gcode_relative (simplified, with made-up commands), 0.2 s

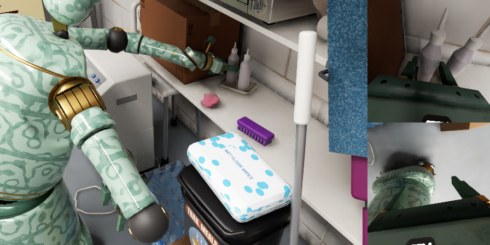R 248 -217 466, -21 0 -98, 0 -100 0, 110. L 914 71 697, 94 -6 -34, -6 -100 0, 54. Camera -8 -1022 1414, 44 69 -58, 85 -52 2

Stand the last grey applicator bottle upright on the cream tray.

T2 G91 G1 X-34.1 Y1.9 Z5.7 A0.1 B0.1 C-0.5 S65.9
